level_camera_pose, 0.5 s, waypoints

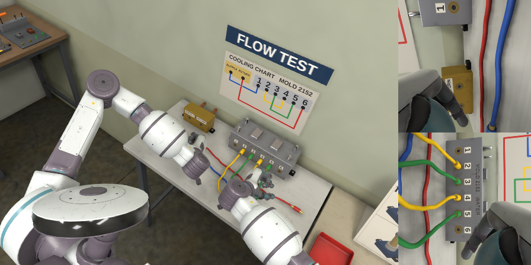R 349 988 613, 80 60 -3, 10 -9 99, 12, tips 21 35 153, 23 81 155, 9 54 93. L 3 1022 870, -61 49 62, -69 6 -72, 12, tips 21 -35 153, 23 -81 155, 8 -54 93. Base. Camera 1080, 5 74 67, 100 -7 0
R587747403580560497510491599012t500500500i500500500m500500500 L501755467439549562431506428012t500500500i500500500m500500500 B500500500

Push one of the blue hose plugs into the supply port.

R592754384569551449562494578012m500501499 L501756468439549562431506427012t501500500
